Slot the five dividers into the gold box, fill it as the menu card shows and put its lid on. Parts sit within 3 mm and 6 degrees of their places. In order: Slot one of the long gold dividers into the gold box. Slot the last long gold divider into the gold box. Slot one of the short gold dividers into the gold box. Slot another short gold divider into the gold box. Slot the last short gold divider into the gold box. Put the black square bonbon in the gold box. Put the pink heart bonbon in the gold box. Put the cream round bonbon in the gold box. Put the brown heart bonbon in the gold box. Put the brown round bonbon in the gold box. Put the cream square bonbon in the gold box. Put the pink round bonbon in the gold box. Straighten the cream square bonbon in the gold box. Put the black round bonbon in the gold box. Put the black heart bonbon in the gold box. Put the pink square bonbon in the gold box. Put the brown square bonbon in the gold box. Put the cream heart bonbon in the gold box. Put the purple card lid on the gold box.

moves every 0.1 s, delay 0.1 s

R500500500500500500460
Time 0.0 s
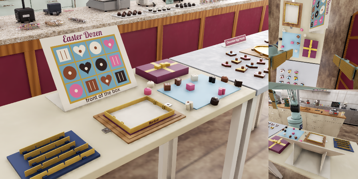C525 R520543563500600500438500578176e613419501

R498501496500500500460
R496503491500500500460
R491506481500500500460
R486510469500500500460
R482513459500500500460
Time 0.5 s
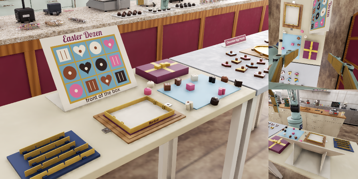C525 R516545555500600500438500578123e611419499

R480515454500500500460
R479515452500500500460
R479515451499499501460
R479515452499499501460
R479515453498500501460
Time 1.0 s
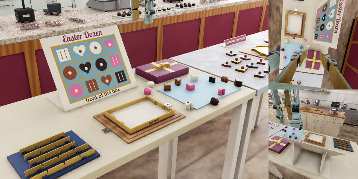C525 R505553529501600502437499578051e604420489

R478516451498500501465
R479516452
R479515451
R478516452498499501500
R479515452
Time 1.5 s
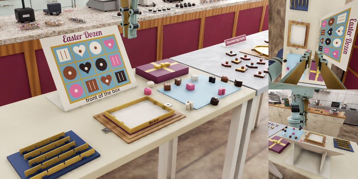C525 R493562502501600501437499578016e594423480

R479516452
R479516452
R478516452
R478515452
R478515451499499501500
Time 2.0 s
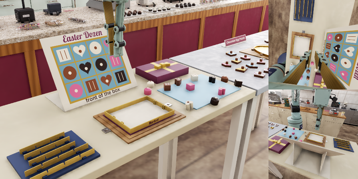C525 R481571476501600501437500578016e583429469

R478515452
R478516452
R478516453
R478515452
R478515452
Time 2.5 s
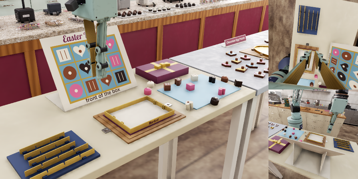C525 R469579450501600502436499577016e571437457

R478516451
R477517452498499501500
R478517453
R478518453
R478520453
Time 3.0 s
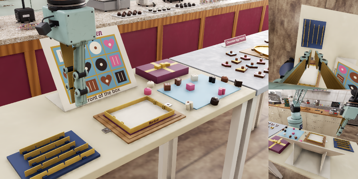C525 R457588423502600501436500577016e559449443

R479525457
R482529461
R486531469
R490530480
R494523491
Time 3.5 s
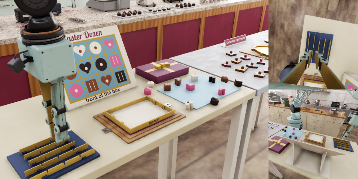C525 R449603405502600501436500576016e548463431

R497516497
R499508500
hold
R500500501
hold
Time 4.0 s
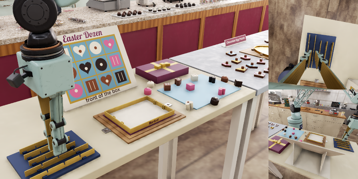C525 R448608404501600500436500576016e547465431

hold
R500502501
R499506501
R499512501
R500516500
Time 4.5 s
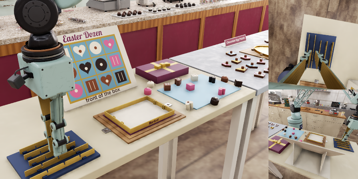C525 R448610404500600500436500577016e546466431

R500515500
R500510500
R500505500
hold
hold
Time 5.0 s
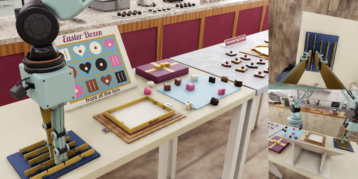C525 R448615404500600500436500576016e544468430

hold
R500500500500500500484
hold
hold
hold
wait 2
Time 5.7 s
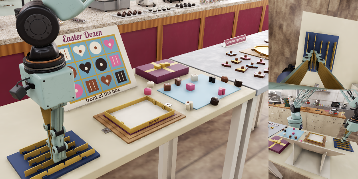C525 R448615404500600500436500576001e544468430

R500499500
R500494500
R501488501
R506480506
R513477513
R525481524
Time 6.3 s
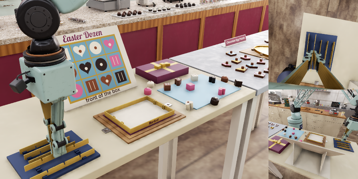C525 R450609406500600500436500576001e549462433

R534489532
R539496536500501499500
R539499537
R539500537501501498500
R538500538
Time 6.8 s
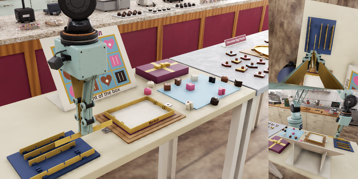C525 R469605423498600499436500577001e562446444

R539499537501501498500
R539500537
R539500537502501498500
R538500537
R536500536501501498500
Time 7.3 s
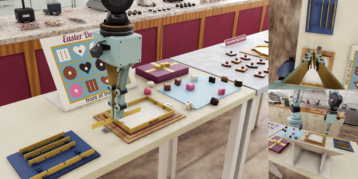C525 R490605444498600499438500578001e574435455

R534500533
R528503527
R521505520
R512507513
R506507506
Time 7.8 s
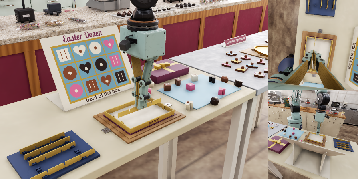C525 R506606458499600499438500579001e581430462

hold
hold
hold
hold
R500505500
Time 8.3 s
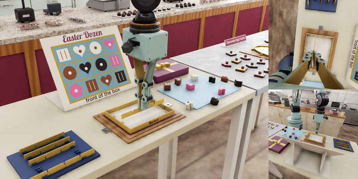C525 R506608459500600500438500579001e580431462

R500510500
R500513500
R501511500
R501510500
R500511500
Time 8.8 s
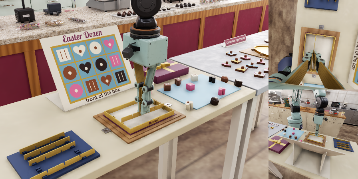C525 R507612459499600499438500579001e577433462

hold
R500503500
hold
hold
R500501500500500501510
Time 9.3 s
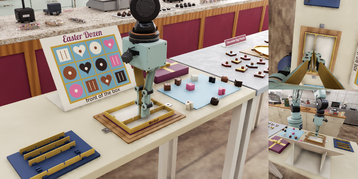C525 R507615459501600500438500579001e575434461

hold
hold
R500501500
R500499500499500500500
R500493500
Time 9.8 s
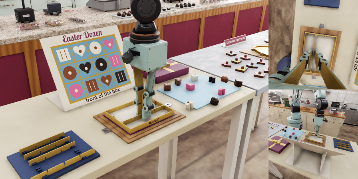C525 R507615459500600501438500579016e575434461

R499485498
R491478489
R480477478
R472485468
R468494463500499500500
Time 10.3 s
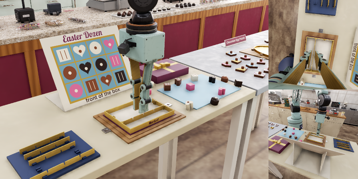C525 R501605453500600500438500579016e577432457

R466500460
R466501460
R466501461499499501500
R466501461
R465501460499499501500
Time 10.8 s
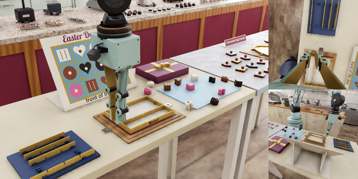C525 R483605432501600501437500578016e567442445

R465501460499499501500
R466501460
R466501461
R468502463499499502500
R470501465
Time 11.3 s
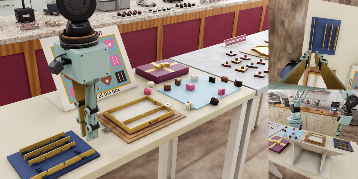C525 R464605410502600501436500577016e556454433

R475502471
R480505478
R488506487
R494506493
R498504498
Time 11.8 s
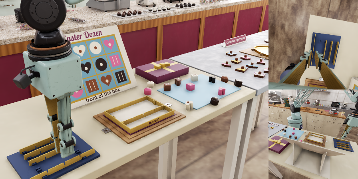C525 R454607398501600501436500577016e550462427

hold
hold
hold
R500504500
R500509500
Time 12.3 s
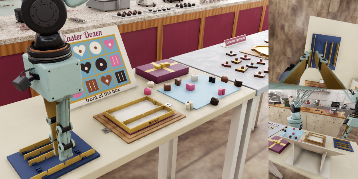C525 R453607398500600500436500577016e550462428

R500515500
R500517500
R500514500
R500508500
hold
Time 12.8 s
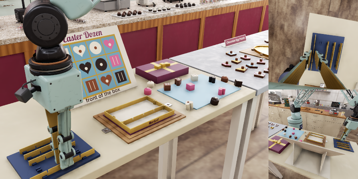C525 R453615398500600500436500577016e547465427

R500501500
hold
hold
R500500500500500500484
hold
hold
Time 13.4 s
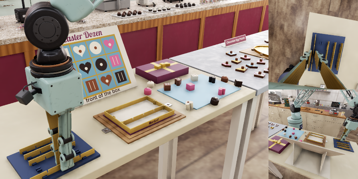C525 R453615398500600500436500577012e547465427

hold
hold
hold
R500499500
R500494500
R500488502
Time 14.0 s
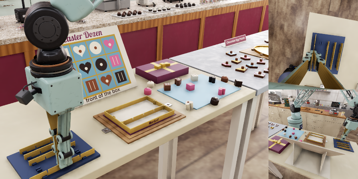C525 R453614398500600500436500577001e548465427

R505479508
R511475516
R520479529
R526490541
R529497546500501498500
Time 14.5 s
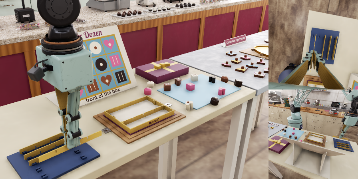C525 R461605410498600500436499577001e556453435

R530499547500501498500
R531500546
R531499546
R530500546502501498500
R530500547
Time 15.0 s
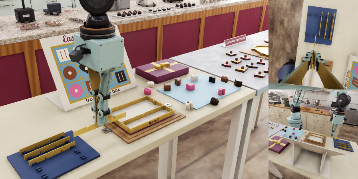C525 R478604435499600499437500578001e566441449

R530500547501501499500
R530500547501501499500
R529500545
R527500542502501498500
R523502536
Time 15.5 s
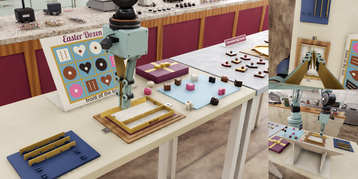C525 R494604460499600498438500579001e576433463

R517505528
R510507517
R505507508
R501505502
hold
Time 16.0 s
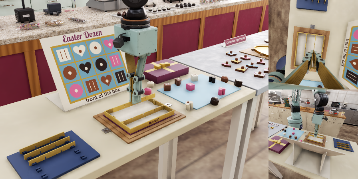C525 R500607468500600500438500579001e576433467

hold
hold
R500504500
R500508500
R500510500
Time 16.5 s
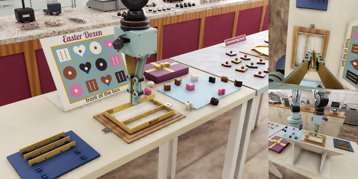C525 R500609468500600500438500579001e575434467

R500509500
R500509500
R500509500
R500508500
R500506500
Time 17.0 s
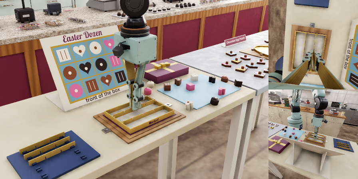C525 R499614468500600500438500579001e572436467

R500503500
hold
hold
R500501500500500500510
hold
hold
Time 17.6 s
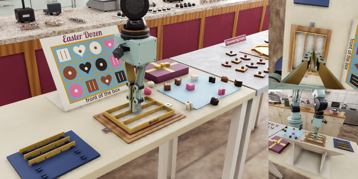C525 R499615468500600500438500579016e571437467

hold
R500496500
R500489500
R494482494
R483477485
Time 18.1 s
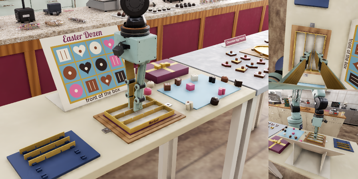C525 R499610467500600500438500579016e574435466

R472481477
R465490471
R461499467500499500500
R460501466
R461501467499499501500
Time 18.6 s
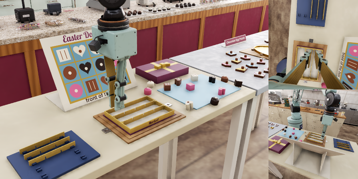C525 R480605452501600501438500578016e566441457

R460501467
R460501467499499501500
R460501466
R460501466499499502500
R461501466
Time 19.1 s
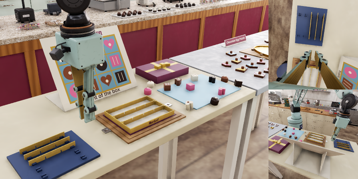C525 R459605434502600501437501577016e554453448

R461502467499499502500
R463502469
R468502473
R474503479
R481505485
